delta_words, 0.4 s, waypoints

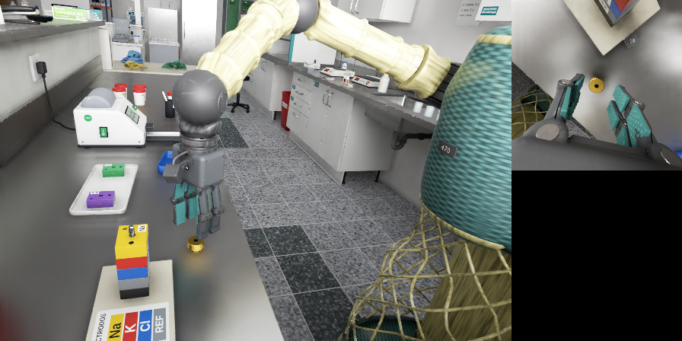R -79 344 501, -1 100 0, -77 0 64, 52. Camera 413, 4 42 91, 100 -10 0

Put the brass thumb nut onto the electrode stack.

R left 1 down 46 near 3
